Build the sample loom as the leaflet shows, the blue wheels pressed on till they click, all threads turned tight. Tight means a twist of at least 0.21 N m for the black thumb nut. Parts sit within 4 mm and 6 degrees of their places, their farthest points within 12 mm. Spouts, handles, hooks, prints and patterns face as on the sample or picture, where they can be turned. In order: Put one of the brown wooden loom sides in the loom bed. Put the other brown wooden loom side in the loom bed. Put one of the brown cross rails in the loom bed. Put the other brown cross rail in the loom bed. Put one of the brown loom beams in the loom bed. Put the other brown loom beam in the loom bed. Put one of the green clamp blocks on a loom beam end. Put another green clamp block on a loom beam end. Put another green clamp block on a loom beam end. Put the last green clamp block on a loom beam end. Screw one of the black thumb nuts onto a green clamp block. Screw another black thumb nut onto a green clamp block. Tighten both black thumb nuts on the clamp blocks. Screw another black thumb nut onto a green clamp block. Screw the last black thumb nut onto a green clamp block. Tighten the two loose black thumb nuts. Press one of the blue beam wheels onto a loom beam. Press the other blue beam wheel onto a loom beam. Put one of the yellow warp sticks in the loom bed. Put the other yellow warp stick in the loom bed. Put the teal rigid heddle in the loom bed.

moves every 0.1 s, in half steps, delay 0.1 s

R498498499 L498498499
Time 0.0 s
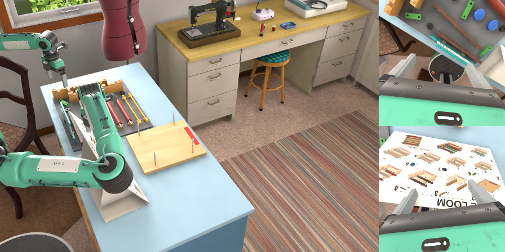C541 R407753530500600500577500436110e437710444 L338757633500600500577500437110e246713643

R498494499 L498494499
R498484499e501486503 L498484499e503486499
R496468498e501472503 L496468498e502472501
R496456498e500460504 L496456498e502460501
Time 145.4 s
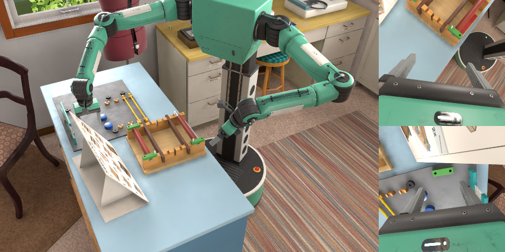C541 R377793594500600501408500462076e395704680 L527761541457585530557499582110e638707553

R499538502
R501518503
hold
hold
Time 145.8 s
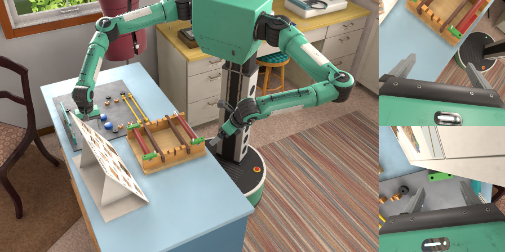C541 R376801595499600501408500462076e397710678 L527761541457585530557499582110e638706553

hold
R502512501498502499500
R502528501e507514483
R502542501
R500546500
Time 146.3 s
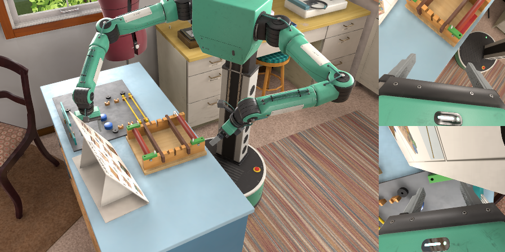C541 R377804594500600500407500462076e397711677 L527761541457585530557499582110e638707553

R501540503
R500526504
R501512503
R503506503
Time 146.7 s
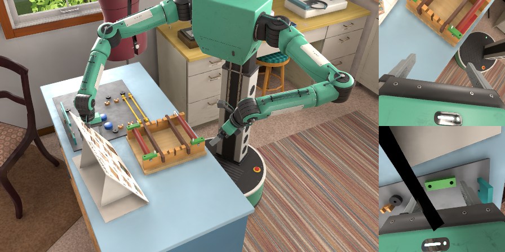C541 R376812594500600500407500462076e399716675 L527761541457585530557499582110e638707553

R502500501
hold
hold
R501498503500500500460
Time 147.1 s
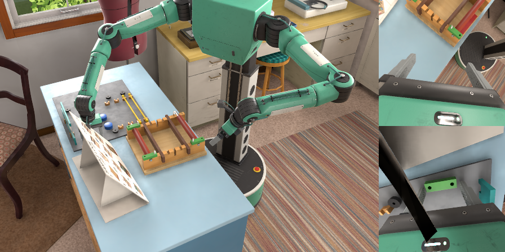C541 R377813594499600500407500462076e399716675 L527761541457585530557499582110e638707553

R501498503500500500460
R501498503500500500460
R501498503500500500490
R501496503500500500490
R501482503500500500490
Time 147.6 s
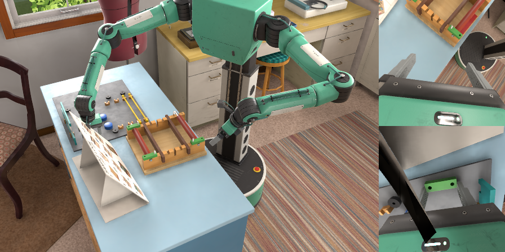C541 R377813594500600500407500462063e399716675 L527761541457585530557499582110e638707553

R503464503
R509436504e489464511
R517414507e485450520
R528402510e483448523
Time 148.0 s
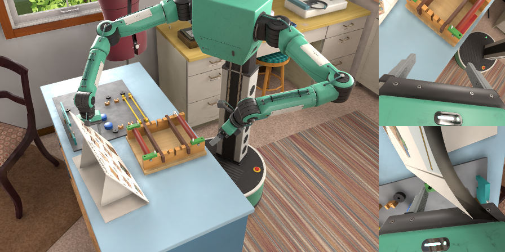C541 R377806595499600500407500462063e397712677 L527761541457585530557499582110e638707553

R546406515e485454530
R563418520501498498500e487460531
R579434525e490464528
R589450527
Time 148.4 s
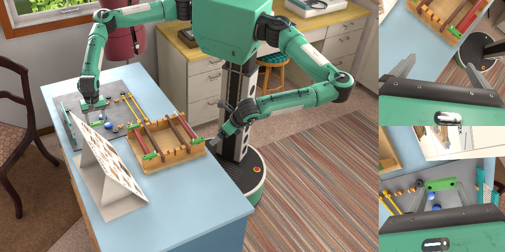C541 R386787597499600500408499462063e393701685 L527761541457585530557499582110e638707553

R597462528500498500500
R602478531
R602486531
R602494531
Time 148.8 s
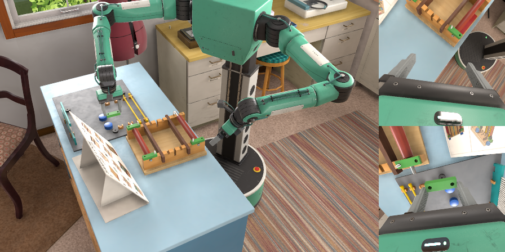C541 R407778603499600500408499461063e392696691 L527761541457585530557499582110e638707553

R602500531501498498500e501494487
R602504531e504498480 Le494502498
R602504531
R602506531
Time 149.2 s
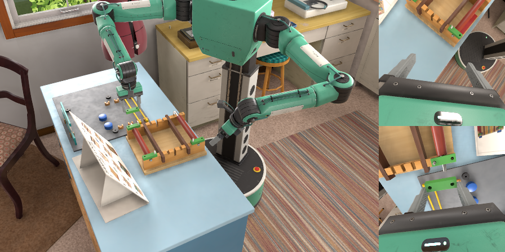C541 R428778609499600500408499460063e392696690 L527761541457585530557499582110e638707553

R601510533500498500500
R602508531
R602508531501498498500e514510452
R602510531501498498500
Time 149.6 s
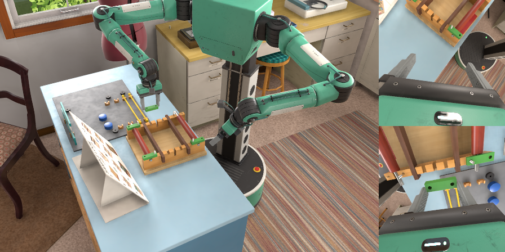C541 R451780615499600499409499459063e394698683 L527761541457585530557499582110e638707553

R598510529
R589512527
R574512525
R550512519500498500500
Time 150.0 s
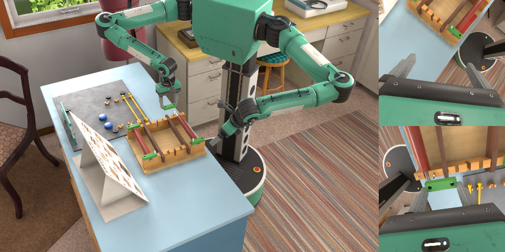C541 R472783620499600499409499459063e398702671 L527761541457585530557499582110e638707553

R528510510
R511506505
hold
hold
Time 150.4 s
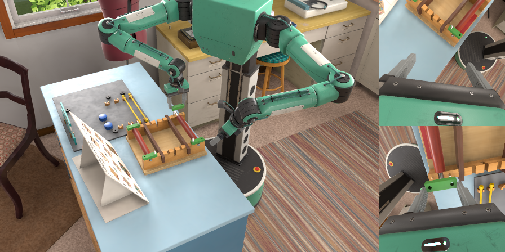C541 R479785622499600500409499458063e401705666 L527761541457585530557499582110e638707553

hold
R501504503
R501510503
R499512502
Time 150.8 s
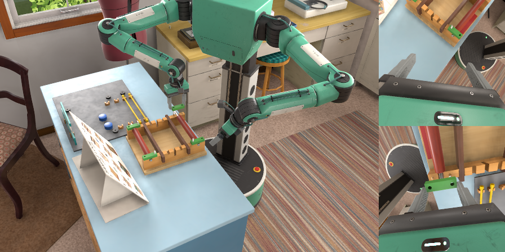C541 R479786622499600500409499458063e401706666 L527761541457585530557499582110e638707553

R499512502
R501510503
R500508504
R498504504500502500500
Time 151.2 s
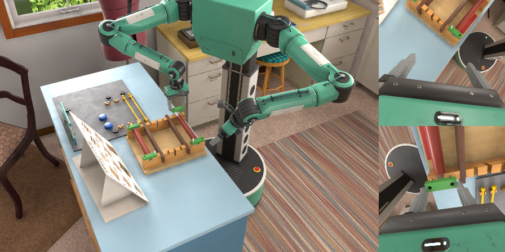C541 R479789622499600500409499458063e402708665 L527761541457585530557499582110e638707553

R499500502
hold
hold
R499508502e502498496
R498516504
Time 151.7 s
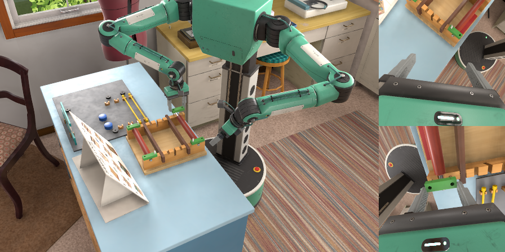C541 R479789622499600500409499459063e402708665 L527761541457585530557499582110e638707553

R498518504
R501516503
R501514503
R501520503
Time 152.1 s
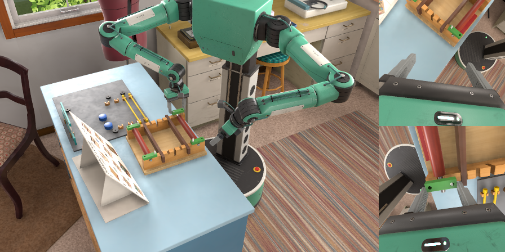C541 R479792622499600499409499459063e402709665 L527761541457585530557499582110e638707553

R501526503
R501530503
R500526504
R498520504
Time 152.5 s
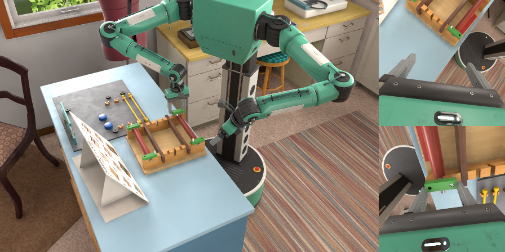C541 R479793622498600498409497459064e403710665 L527761541457585530557499582110e638707553

R498518504
hold
hold
R498510504
